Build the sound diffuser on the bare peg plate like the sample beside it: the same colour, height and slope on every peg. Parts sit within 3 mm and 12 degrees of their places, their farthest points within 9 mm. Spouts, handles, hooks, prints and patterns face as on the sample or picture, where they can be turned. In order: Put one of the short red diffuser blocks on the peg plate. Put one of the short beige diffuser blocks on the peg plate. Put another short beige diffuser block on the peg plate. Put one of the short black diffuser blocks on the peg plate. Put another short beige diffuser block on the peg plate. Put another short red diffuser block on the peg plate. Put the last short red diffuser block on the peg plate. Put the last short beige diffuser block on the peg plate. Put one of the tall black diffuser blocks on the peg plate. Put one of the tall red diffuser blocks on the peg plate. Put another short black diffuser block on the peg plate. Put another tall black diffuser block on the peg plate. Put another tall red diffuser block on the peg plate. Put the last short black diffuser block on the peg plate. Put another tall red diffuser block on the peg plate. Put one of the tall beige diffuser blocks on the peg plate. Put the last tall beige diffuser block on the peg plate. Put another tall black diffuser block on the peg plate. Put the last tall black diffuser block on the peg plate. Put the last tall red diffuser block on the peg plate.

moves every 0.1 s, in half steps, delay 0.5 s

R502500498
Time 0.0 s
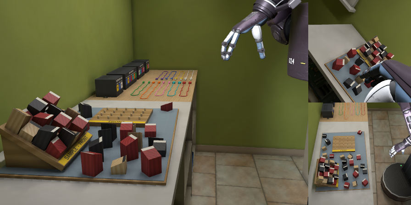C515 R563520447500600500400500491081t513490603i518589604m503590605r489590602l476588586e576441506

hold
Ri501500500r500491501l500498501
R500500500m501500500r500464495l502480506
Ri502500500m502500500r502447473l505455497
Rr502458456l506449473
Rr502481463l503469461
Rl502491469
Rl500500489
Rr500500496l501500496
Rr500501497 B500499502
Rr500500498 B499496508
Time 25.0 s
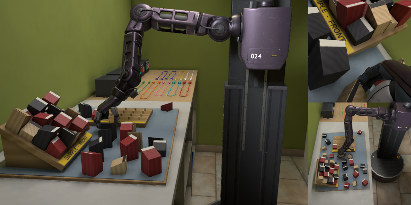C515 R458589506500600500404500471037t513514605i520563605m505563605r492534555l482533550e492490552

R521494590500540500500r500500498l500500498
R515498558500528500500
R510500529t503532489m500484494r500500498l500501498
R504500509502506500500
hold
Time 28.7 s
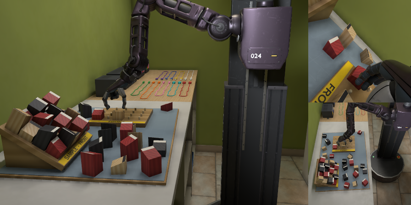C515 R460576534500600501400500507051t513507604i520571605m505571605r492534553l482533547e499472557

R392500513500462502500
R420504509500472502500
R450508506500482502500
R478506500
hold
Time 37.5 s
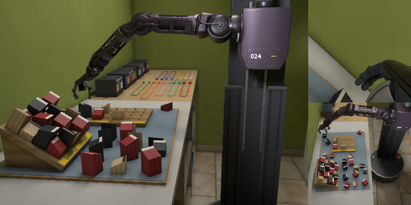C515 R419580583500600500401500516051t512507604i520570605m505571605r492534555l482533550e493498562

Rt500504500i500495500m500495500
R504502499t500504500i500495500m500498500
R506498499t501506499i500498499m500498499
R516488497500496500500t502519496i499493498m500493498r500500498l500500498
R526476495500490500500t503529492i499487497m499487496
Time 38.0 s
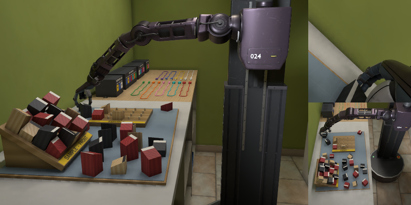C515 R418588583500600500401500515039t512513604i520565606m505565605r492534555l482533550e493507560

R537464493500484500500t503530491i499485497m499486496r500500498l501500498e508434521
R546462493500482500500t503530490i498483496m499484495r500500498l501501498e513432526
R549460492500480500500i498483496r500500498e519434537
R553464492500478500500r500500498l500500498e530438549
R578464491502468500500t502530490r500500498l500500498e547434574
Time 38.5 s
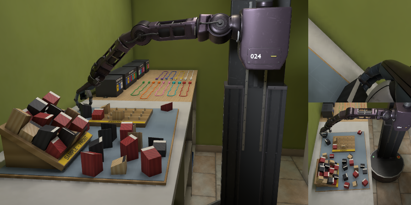C515 R421586583500600500401500511035t513516604i520563605m505563605r492534554l482533548e493502562

R604470488502456500500e568438597
R613482486500452500500r500500498l500500498e574458600
R601494487500456500500e561478574
R573500488500468498500r500501498l500501498e536488538
R549502491500478498500e517490515
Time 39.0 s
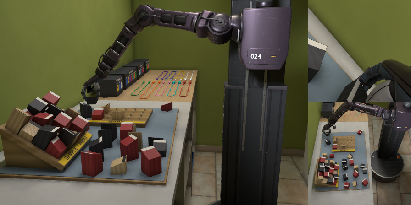C515 R435578581499600501400499490034t513516604i519563605m505563605r492534551l482533545e500486573

R525500493e504492501
R511500496e497496494
Rr499501499l500501500e495498493
hold
hold
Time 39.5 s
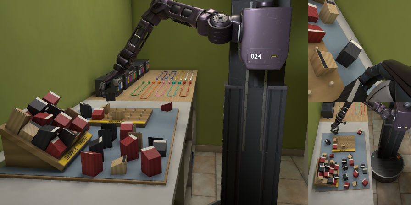C515 R453576579499600500407499464034t513516604i519563605m505563605r492535548l482534543e514479591

B502501498
B509503492
B519507483
B530510474
B539514466
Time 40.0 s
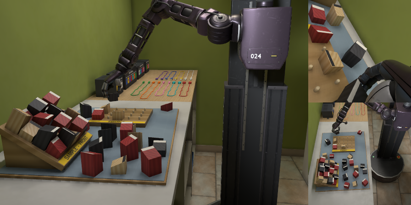C515 R454576579500600500407500463034t513516604i519563605m505563605r491536547l482535543e514479591

B548516459
B555518452
B561520447
B566521443
B568521442
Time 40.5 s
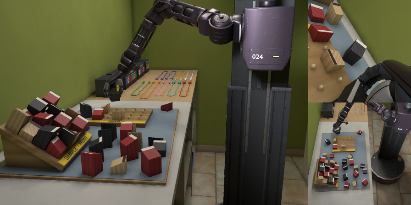C515 R457576578500600500405500469034t513516604i519563605m505563605r491536547l482535543e519479586

B569521441
B568522441
B565521443
Rt501530490m500485495 B560520447
B555518452
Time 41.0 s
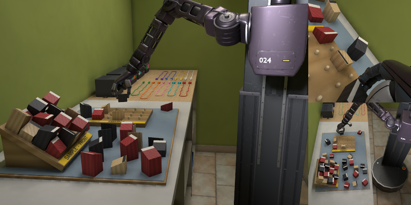C515 R469576573499600500401499489034t513516604i519563605m505563605r491536547l482535543e529479569

B548516459
B540513465
B530510473
B520507482
B510504492
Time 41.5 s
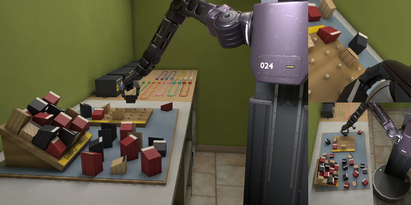C515 R477576567500600500400500507034t512516604i520562605m505563605r491536547l482535543e536479551

hold
hold
hold
Rt504530490
hold
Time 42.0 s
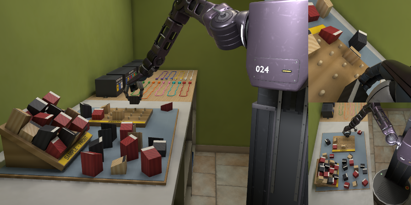C515 R480576563500600500401500515034t511516604i520562605m505563605r491536547l482535543e538479543

hold
hold
R501512496500500502500
R501526496501502504500
R501532496
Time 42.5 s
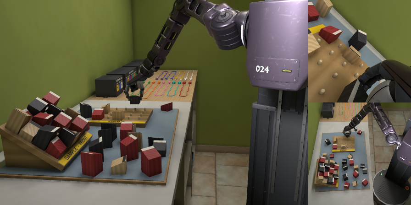C515 R481576564500600500401500515034t511516604i520562605m505563605r491536547l482535543e539479543

R501530496500500502500
R501526496
R499524494
R501524496
R499528496
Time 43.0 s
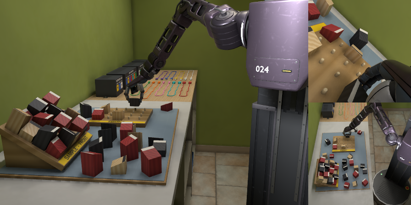C515 R481580563498600500401498516034t512516604i520562605m505563605r491536547l482535543e544485546

R500522498
R501516496t505531489
hold
hold
R502508498t504524494i499488498m500488497
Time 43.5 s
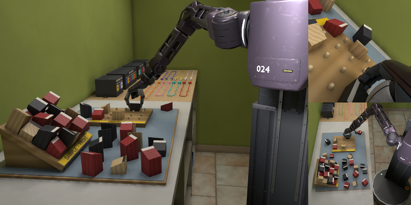C515 R480585563497600501401497516034t511516604i520562605m505563605r491536547l482535543e546491548

R501504496t501508499i500496499m500496499
R501502496t500499500i500501500m500501500
R501500496t500497500i500503500m500503500
Rt500496500i500505500m500505500
R501492496t501493500i500507500m500507500r500500501l501498502
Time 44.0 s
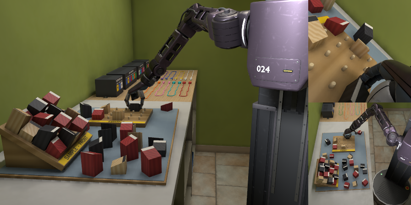C515 R481586563497600501401497516034t511516604i520562605m506563605r491536547l482535543e546492548

R499480496500500498500t501495500i500504500m500503500r500498505l500499502
R499466496499500496500t501498500i500501500r500499504l500498505
R499450494t501501500l500499503
R499440486500496498500r500500502
R501450465500486500500l501500501
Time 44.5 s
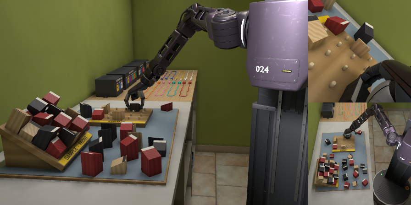C515 R481586563498600500401498516045t511510604i520568605m506568605r491536548l482535543e546492548

R500470437500476500500r500500502
R498490407500464500500l500500501
R498498382500454500500r500500502l500500501
R497500368500446500500l500500501
R496500362500444500500l501500501
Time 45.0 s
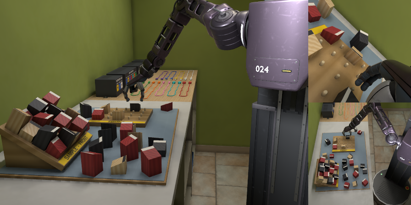C515 R480575561500600500401500512048t513509604i520569605m506569605r491534553l482533548e539477542

R496500364500444500500
R496502364500444500500l500500501
R498506372500448498500
R498512384498454498500
R499518413498466500500
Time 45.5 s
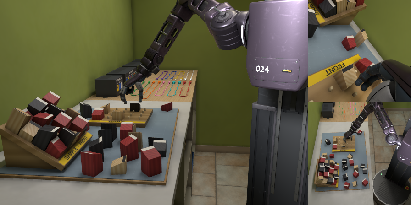C515 R479573534500600500403500474048t513509604i520569605m506569605r491534555l482533549e541475542

R501520441500476500500
R501512471500488500500
hold
hold
R502500498
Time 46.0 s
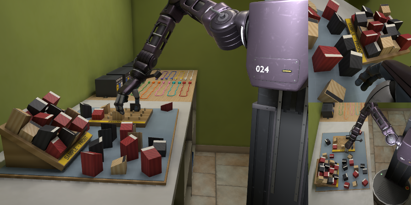C515 R478576504500600500423500437048t513509604i520569605m506569605r491534555l482533550e530478539

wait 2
R497514496
R496532499
R496548499
R500554500t500505500i500495500m500495500
R501546496
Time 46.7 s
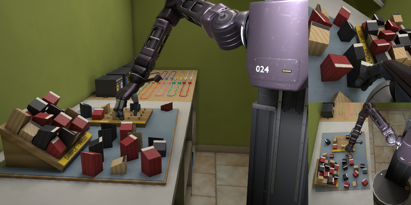C515 R478577502500600500425500434048t513509604i520569605m506569605r491534555l482533550e528480539

R501532496t500505500i500495500
R499516496t500504500i500495500m500496500
R502508498t500499500i500495500m500496500
R502504498t500501500i500499500m500501500
R502500500500502500500t501513498i499496499m499497499r500500499l501500499
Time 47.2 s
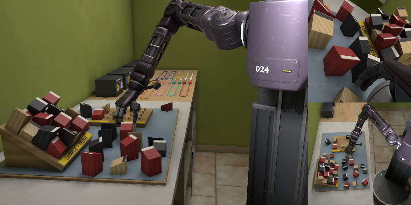C515 R478586502500600500425500434043t513511604i520567605m506567605r491534555l482533550e528491542

R501488506504510497500t502526494i499491498m499491497r500500498l501500498
R502470512507522493500t503532490i499485496m499486495
R505446526509542484500t503529491r500500498l501500498
R510430539512562477500t503530490i498483496m500484495r500500498l501500498
R512434551511576473500r500500498
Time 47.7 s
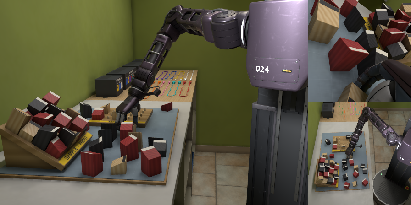C515 R478590502500600500425500434037t513514604i520563605m505564605r491534555l482533550e528494543

R511452557509582474500r500500498l500500498e532486506
R511476559506586477500e519498504
R512492561502586481500t502530490r500500498l500500498e517506505
R514500560499586486500e520508506
R514500562498586492500r500501498l500501498
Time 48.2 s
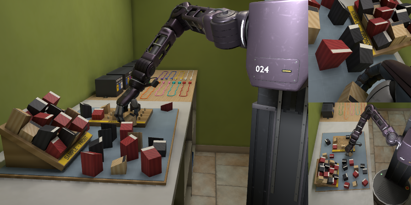C515 R479579509513599505409513462034t513516604i520563605m505563604r491534552l483533547e538489545

R516500562500588498500
R518500562503588504500
R517498558507586507500r500501498l500501499
R517498558512586508500e515516505
R517498556518588509500e496510501
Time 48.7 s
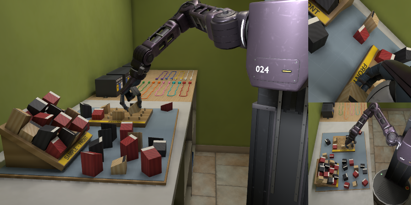C515 R483574524528595490410530531034t513516604i519563605m505563605r492534549l482533544e544489547

R517500556522586510500e470482492
R516498550528582507500e439458479
R515500544529574505500e421458470
R510500531527556501500e427472471
R506498521518538501500e447482478
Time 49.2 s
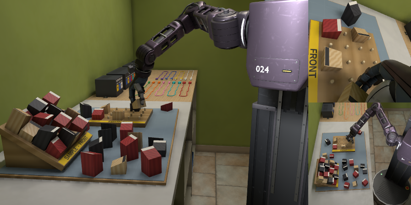C515 R487574539512597479453524585034t513516604i519563605m505563605r492536547l482535543e548491548

R504498509510518500500e469492486
R502498502504508499500
hold
hold
hold
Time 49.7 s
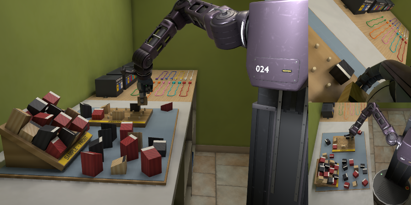C515 R490575550500600497509503600034t513516604i519563605m505563605r492536547l482535543e534483543

hold
R498512500
R498524500498500502500
R498534498
R500536498
R500532498
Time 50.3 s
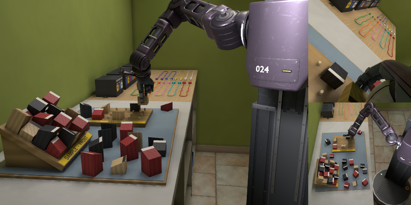C515 R490574551500600500515500599034t513516604i519563605m505563605r492536547l482535543e532482542

R500524498
R500520498
R502520498
R500526498
R500526498
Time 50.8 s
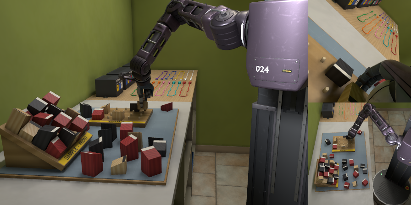C515 R490581552499600499515501599034t513516604i519563605m505563605r492536547l482535543e528486541

R500520498
Rt503531490m499486497r500501500
hold
hold
R500508498t501516497i500492499m500493498
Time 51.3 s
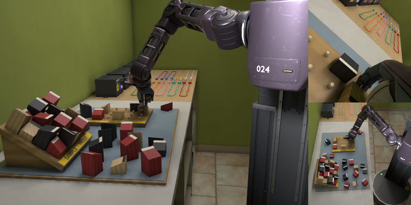C515 R489586552499600499515501599034t512516604i519562605m506562604r492536547l482535543e526489541

R500504498t501500500i500499500m500500499r500499500
R500502498t500498500i500502500m500502500
R500498498t500497500i500504500m500504500
R501494496t500492499i500509500m500509500r500500501l500500501
R504490497t501492500i500507500m500507500r500500503l500499504
R502480498t501496500m500503500r500499503
R502466498502500500500t501500500r500498505
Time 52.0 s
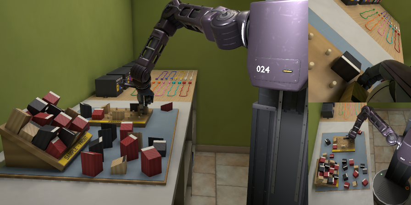C515 R489587552499600499515501599037t512513604i519562605m505563604r492536547l482535543e525489540

R502440500502502500500t500502500m500500501r500499504l501498503
R509424504502504500500r500500504l501499503
R527430523500514500500r500500502e536448499
R547452544500526500500r500500502
R568476566500538500500l500500501
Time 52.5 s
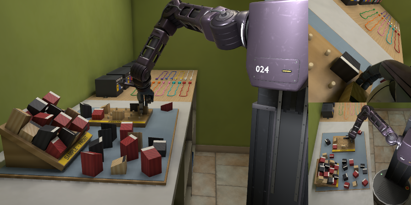C515 R489584552499600499515501599053t513506604i519571605m505571604r492535550l482534546e527487541

R583494582500548498500
R590516587500552498500
R582532578500548500500e525526515
R564536559500536500500
R539528535500522500500
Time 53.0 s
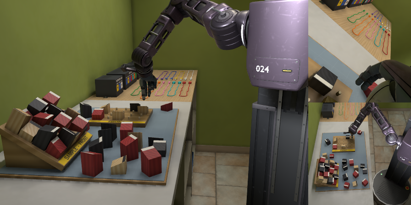C515 R496570558499600500527500596051t513507604i519571605m505571605r492534555l482533549e537476541

R519514517502510498500
hold
R502500498
hold
hold
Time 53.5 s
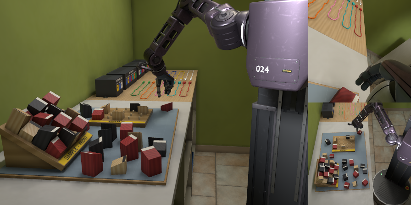C515 R515576577499600499561501579051t513507604i519571605m505571605r492534556l482532550e543480544

R499512496
R499528494
R499544496
R501550496t500506500i501495500m500495500
R502542498
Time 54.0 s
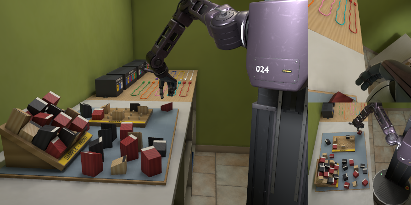C515 R516577578500600500562500578051t513507604i519571605m505571605r492534556l482532550e543481544

R499528496i500495500m500495500
R500514498t500504500i500495500m500495500
R502508498t500504500i500495500m500495500
R502502498t500500501i500495500m500495500
R499498496t500505500i500498500m500497499
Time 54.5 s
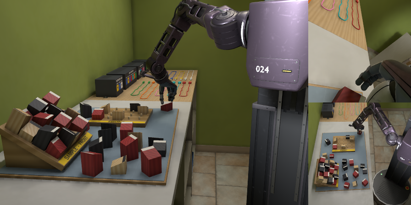C515 R516586577500600500562500578046t513510604i520569605m505568606r492534556l482532550e538488545

R489484494500490500500t501519497i499494499m500493498r500500498l500501498
R476466492500474500500t503531491i499489497m500488495l501500498
R455440488502450500500t503532490i498486497m499486495r500500497l501500498
R434424484502430502500t503532489i498483496m499483494l501500498e519446490
R419432481500414502500r500500498l500500498e517454491
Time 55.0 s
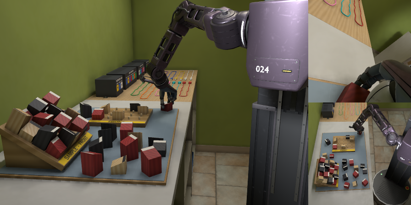C515 R516589577500600500562500578038t513512605i520562605m505562606r492534556l482532550e537489545

R413454480500406500500r500500498l500500498e511472494
R409478481500402500500r500500498l500500498
R409492481500404500500
R409498481500404500500r500500498l500501498
R408500479500402502500
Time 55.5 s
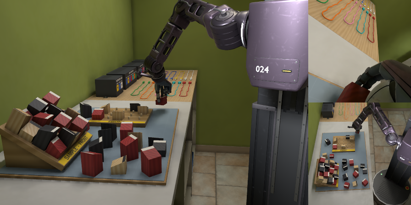C515 R506577575500600500530500596034t513516605i520563605m505563605r492534552l483533547e540479543

R410500479500402502500
R411500481500404502500t502531489r499501498l500501499
R415498482500408500500
R421498483500414500500
R440500485500434500500
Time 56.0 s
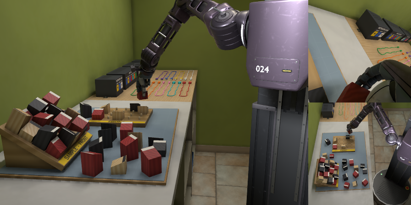C515 R484573571501600500451500587034t513516605i520563605m505563605r492534550l482533544e538478542

R459502490500458502500
R480502494500480502500
Rr500501499
hold
hold
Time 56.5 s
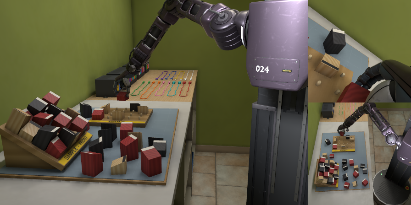C515 R463573568501600500404500528034t512516604i520563605m505562605r491535548l482535543e524481538

R500510498496498501500
R500524498494496501500
R499536496
R499538496
R499532496
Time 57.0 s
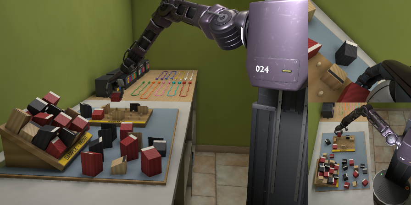C515 R459574567500600500401500515034t512516604i520563605m505562605r491535547l482535543e522484538

R499526496
R502520498
R502520498502498500500
R499524496
R499526496
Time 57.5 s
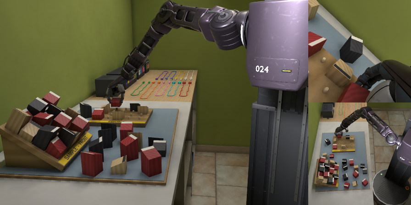C515 R459581567499600497401500513034t512516604i520563605m505562605r491535547l482535543e521491539

R499520496
Rm500485495r500501500
hold
hold
R499508496t501517496i500492498m500492498
